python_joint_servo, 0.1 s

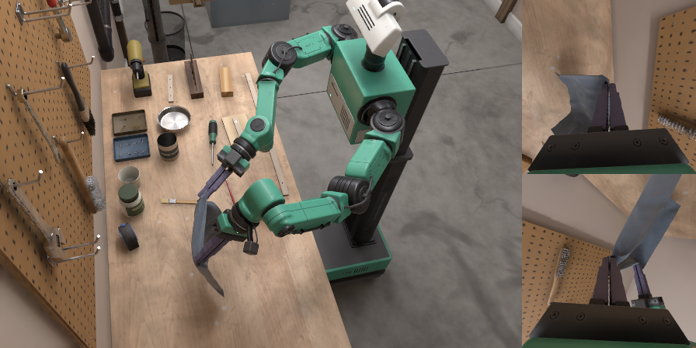R joints 99 -14 -108 62 28 -35 75, 606 289 1143, 77 57 -28, -64 73 -24, 2. L joints 78 48 -20 48 -136 83 74, 639 465 1147, 66 11 -75, 75 4 66, 2. Torso joints 759. Camera 648 963 2134, -16 -57 -80, -97 23 3
right.servo_j([1.733, -0.246, -1.881, 1.078, 0.487, -0.604, 1.302])
right.gripper.move(0.002)
left.servo_j([1.370, 0.843, -0.354, 0.842, -2.370, 1.446, 1.285])
left.gripper.move(0.002)
torso.move(0.759)

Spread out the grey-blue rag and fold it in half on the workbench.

right.servo_j([1.734, -0.242, -1.880, 1.085, 0.482, -0.608, 1.306])
right.gripper.move(0.000)
left.servo_j([1.391, 0.858, -0.396, 0.828, -2.328, 1.435, 0.893])
